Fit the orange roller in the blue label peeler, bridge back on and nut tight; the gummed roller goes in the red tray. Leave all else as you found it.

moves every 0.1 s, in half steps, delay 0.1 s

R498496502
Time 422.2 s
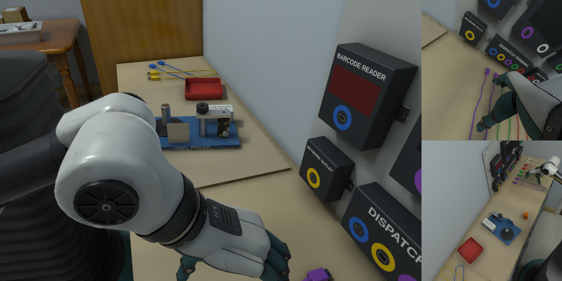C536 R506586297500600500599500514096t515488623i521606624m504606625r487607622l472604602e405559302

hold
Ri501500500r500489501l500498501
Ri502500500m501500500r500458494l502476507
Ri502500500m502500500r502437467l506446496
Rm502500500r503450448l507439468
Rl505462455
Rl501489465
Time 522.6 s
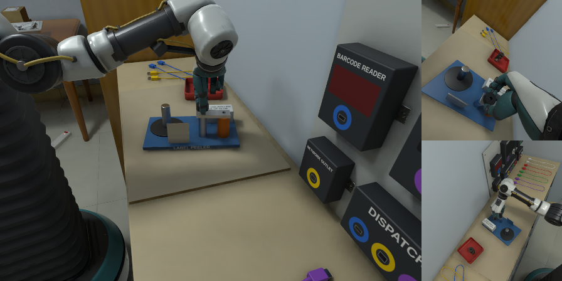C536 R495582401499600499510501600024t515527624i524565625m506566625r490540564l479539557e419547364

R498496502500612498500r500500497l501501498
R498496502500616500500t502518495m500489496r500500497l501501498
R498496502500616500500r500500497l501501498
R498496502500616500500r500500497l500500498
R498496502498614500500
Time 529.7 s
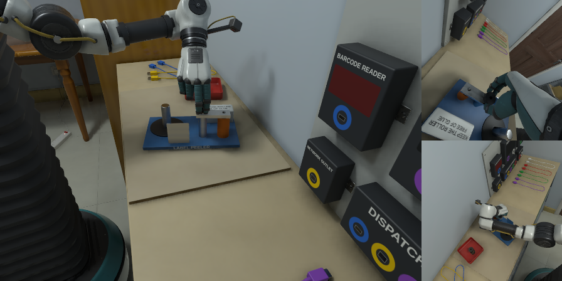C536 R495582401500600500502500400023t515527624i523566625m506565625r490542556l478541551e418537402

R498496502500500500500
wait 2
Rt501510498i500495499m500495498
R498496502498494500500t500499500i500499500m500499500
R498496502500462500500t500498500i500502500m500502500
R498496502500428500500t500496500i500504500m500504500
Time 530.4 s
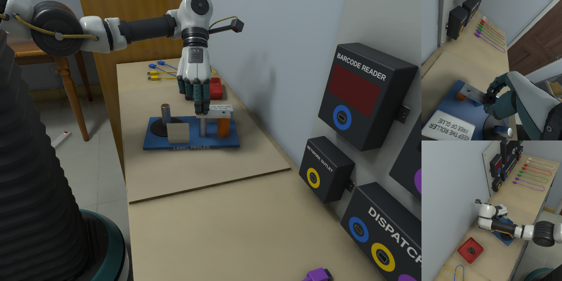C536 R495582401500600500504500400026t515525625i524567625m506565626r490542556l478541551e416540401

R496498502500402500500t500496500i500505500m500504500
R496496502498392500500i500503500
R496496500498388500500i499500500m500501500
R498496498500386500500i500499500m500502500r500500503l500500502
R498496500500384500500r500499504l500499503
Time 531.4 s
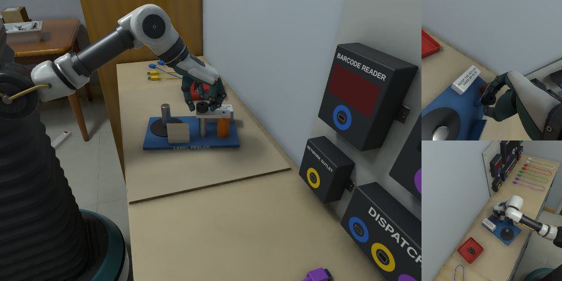C536 R495582401500600499593500537034t515522624i524571625m507571625r490540564l479539558e402560370

R498496500502384502500
R496496502502386502500r500500501
R498496502502386502500
R498496500502388502500
R498494500502400502500
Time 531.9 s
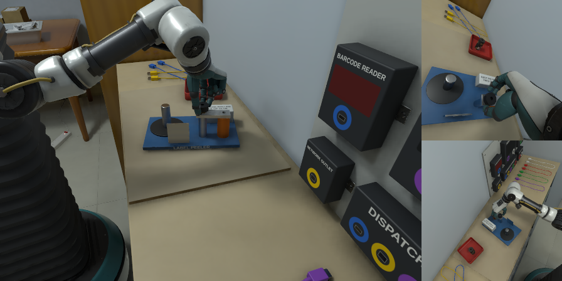C536 R495583401500600499519501598034t515522624i524571625m507571625r490540566l479539559e419547364

R496494502500416500500
R496494502500430500500
R496494502500438500500
R496494500500458500500
hold
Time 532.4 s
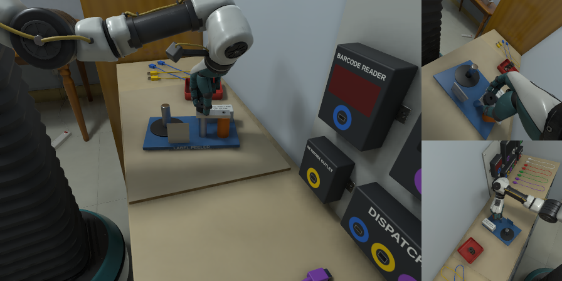C536 R495582401500600500454500589034t515522624i524571625m507571625r490540566l479539559e432529376

hold
hold
hold
Rt500505500i500496500m500496500
Ri500495500
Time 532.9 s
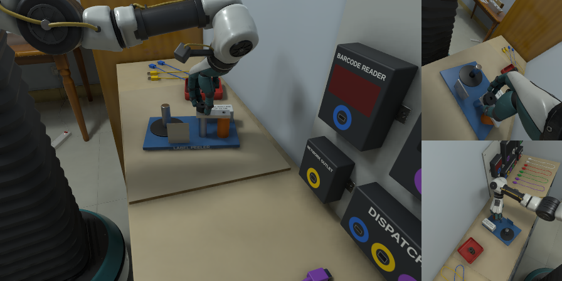C536 R495582401500600500451500587034t515522624i524571625m507571625r490540566l479539559e432528376

R496496502500502500500t500505500i500495500m500496500
R496496502500506500500t500500499i500495500m500496500
R496496500500526500500i500497500m500496500
R496496500500548498500t500503500i500499500m499500500
R496496500500562498500t501512498i499497499m500498499r500500499l500500499
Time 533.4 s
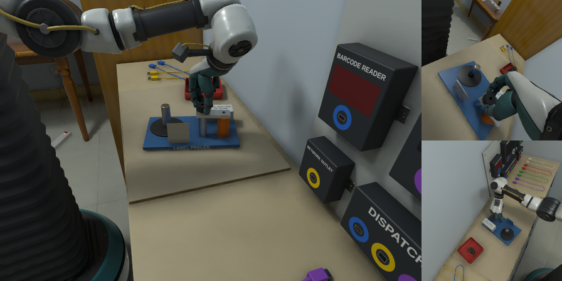C536 R495582401499600500461500592027t515524624i524566626m507566625r490540566l479539559e428535371

R496496500500574500500t502518496i499493498m500494497r500500497l501500497
R498498500500592500500t503521494i498490497m500490496
R498498502500604500500t502514496i499492497m499492497r500500497l501501497
R496496502500612498500t502516495i499491497m499492497r500500497l501500498
R498496502500614498500t502518495m500491497l500500498
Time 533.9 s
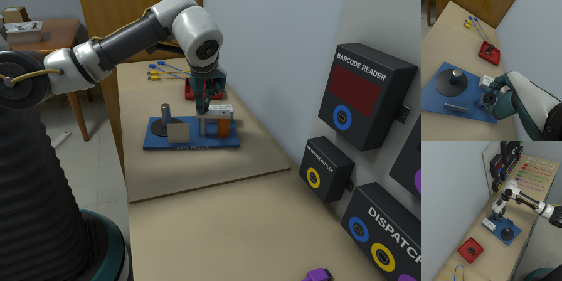C536 R495582400500600499536501593024t515528624i524566625m506567625r490540562l479540556e411553361

R498496502500616500500t502519494i498490497r500500497l500500498
R498496502500616500500m500490496l500500498
R498496502500616500500r500501497l500501498
R498496502498616500500l500501498
R498496502498616500500
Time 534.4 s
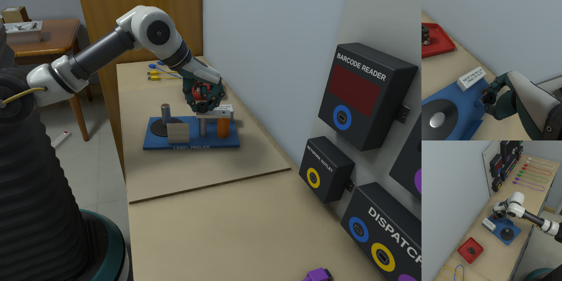C536 R495583401500600501598500520023t514528624i524566625m506567625r490540558l479540553e398561378

R498496502498616500500r499501499l500501499
R498496502498616500500
R498496502498616502500
R498496502498616502500t503519494r500501499
R496496502498614500500
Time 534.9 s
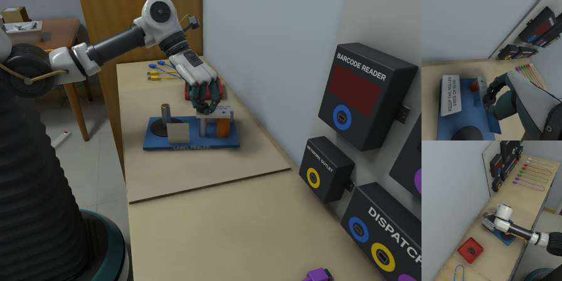C536 R495583401500600501568501427023t515528624i524566625m506567625r490541557l478541551e405552396

R496496502498604500500
R496496502500592500500
R496496500500560500500t503516496i498491498m500491497r500501499
Rt502512497i498493498m500493498
hold
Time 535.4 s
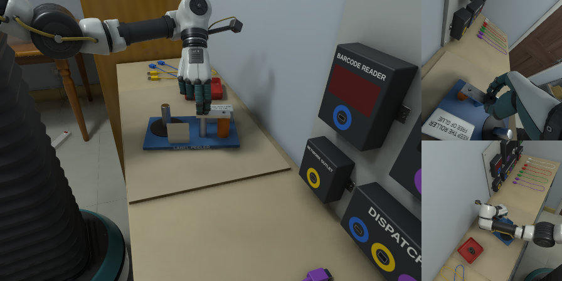C536 R495583401500600500501500400024t515528624i524566625m506567625r490543556l478541551e418537402

hold
Rt500507499i500496499m500497499
R496496502500492500500t499500500i501500500m500500499
R498496502500462500500t500498500i500502500m500502500
R498496502500428500500t500496500i499504500m500504500
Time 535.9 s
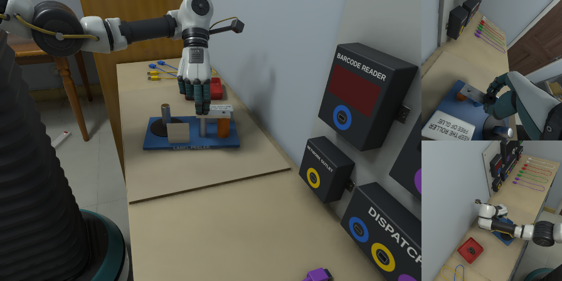C536 R495583401500600500505500400026t516526624i524567625m506567625r490543556l478541551e415540401

R496498502500406500500
R496496500500392500500i500503500r500500501
R496496500500388500500r500499502l500499504
R498496498500386498500t499499500r500498506l500499503
R498498500500384498500r500499504l501498506
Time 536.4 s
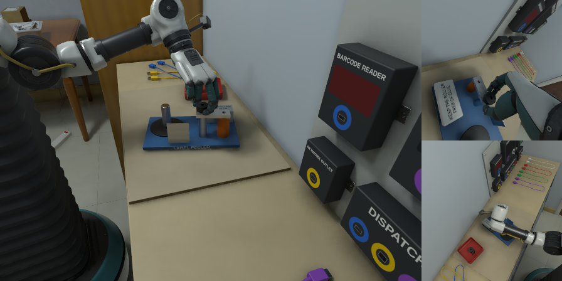C536 R495583401499600500580501440033t516523624i524571625m506571625r490542557l478541553e400557391

R498496500500384498500r500499506l501499504
R498496502500386500500r500499505l501499504
R498496502500384500500l500500502
R498496502500384500500m500501500
R498496502502384500500r500500501l500500501
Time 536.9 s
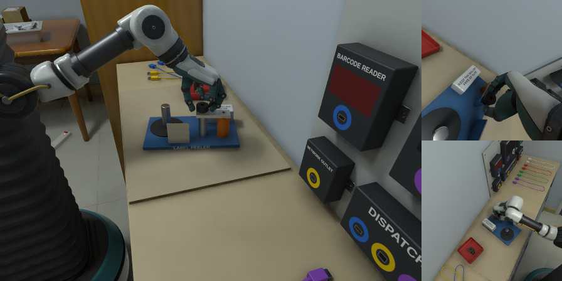C536 R495583401500600499593500537034t515522624i524571625m506571625r490540565l479539559e401560370

R498496502502384502500
R498496500502384502500
R498496500502386502500
R498494500500388502500
R498494502500400502500
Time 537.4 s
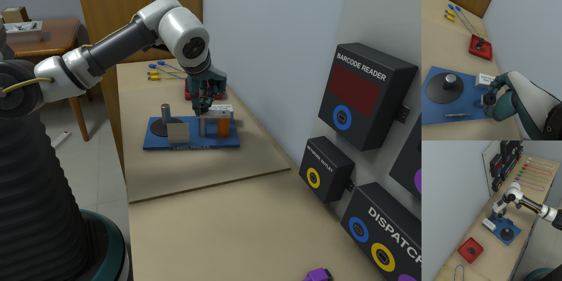C536 R495583401500600499519501598035t515522624i524571625m507572625r490540566l479539560e419547364

R498494502502418500500
R496496500502432500500
R496494500500438500500
R496494500498458500500
R496494502500480500500
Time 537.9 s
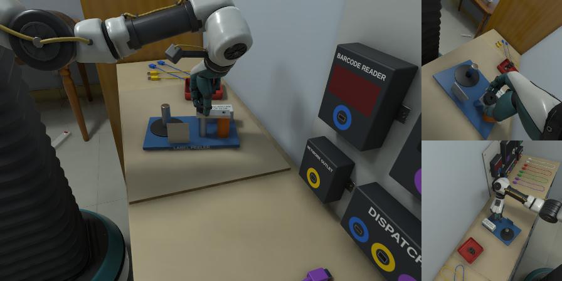C536 R495583401500600500454500589035t515522624i524571625m507572625r490540566l479539560e432529375

hold
hold
hold
R496496502t500505500i500495500m500495500
R496496502498502500500
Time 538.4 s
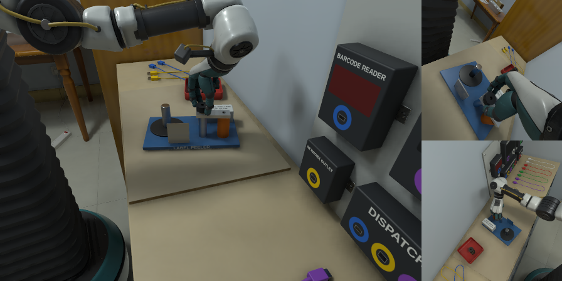C536 R495583400500600500450500587034t515522624i524571625m507572625r490540566l479539560e432528376

Rt500505500i500495500m500495500
R496496502500506500500t500499500i500495500m500495500
R496496502500526500500t500499500i499500500m500495500
R496496500500548498500i500501500m500498500
R496498498500562500500t501511498i500496499m500499499r500500499l500500499
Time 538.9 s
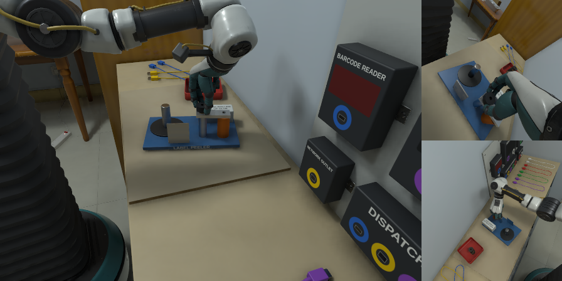C536 R495583401500600500461500592027t515524625i523566626m507565626r490540566l479539560e428535372

R496498500500574500500t502518496i499492498m499495498r500500497l501500497
R496498500500592500500t503523493i499489497m499491496
R496496502500604498500t503521494m499490496r500500497l501501497
R496496504500610498500i498489497m500489496r500500497l501500497
R498496504500614500500r500500497l500500498
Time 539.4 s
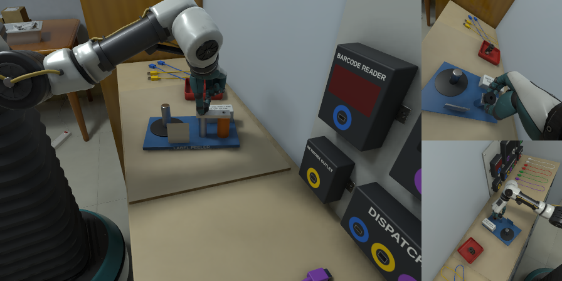C536 R495583400500600499536501593024t514527624i524565625m506566625r490540562l479540556e411553361

R498496504500616500500r500500497l500500498
R498496502500616500500
R498496502498616498500r500501497l500501498
R498498502498616500500
R498496502498616500500
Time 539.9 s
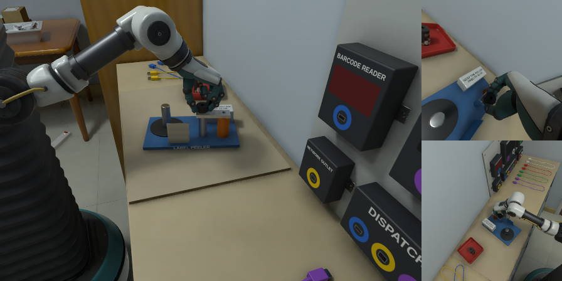C536 R495583401500600501598500519024t514527624i524565625m507566625r491540558l479540553e398561378

R498496502498616500500t504520494r499501499l500501499
R498496502498616500500
R498496502498616502500
R498496502498616502500t504521494r500501499l500501499
R498496502498614502500
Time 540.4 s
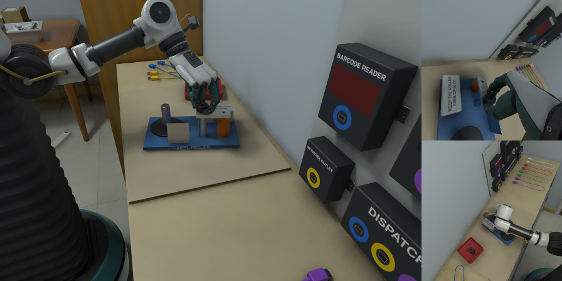C536 R495583401500600501569501427024t515527624i524565625m507565625r490542557l478541552e405552396

R496496502498606502500
R496496502498594502500
R496496502498560502500
Rt503515496i499493498m499492497r500501499
hold
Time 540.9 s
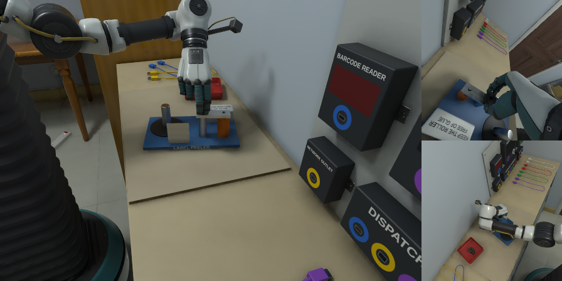C536 R495583401500600500501500400024t515527624i524565625m506565625r490542556l478542551e418537402

Rr500501500
Ri499492498
Rt501507498i499496499m500496498
Rt499500500i500499500m501500500
R498496502500480500500t500498500i500502500m500502500
R498496502500444500500t500496500i500504500m500504500
